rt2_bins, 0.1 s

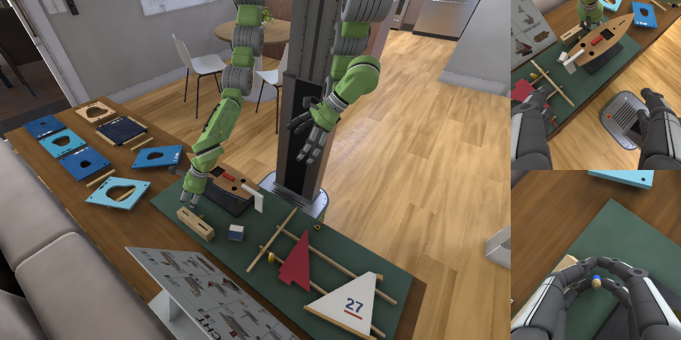R 604 -81 781, 27 -33 -91, -78 -63 0, 0, tips 18 -4 147, 18 8 146, -18 14 146, -18 -13 146. L 322 179 984, 37 -41 -83, -71 -70 4, 126, tips 18 74 147, 18 -74 147, -18 -74 147, -18 74 147. Base. Camera 878 447 1452, -56 -45 -70, -62 79 -1

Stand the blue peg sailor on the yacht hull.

0 128 128 128 128 128 128 254 128 128 128 128 128 128 128 128 128 128 128 128 128 128 128 128 128 128 0 128 128 128 128 128 128 128 128 128 128 128 128 128 128 128
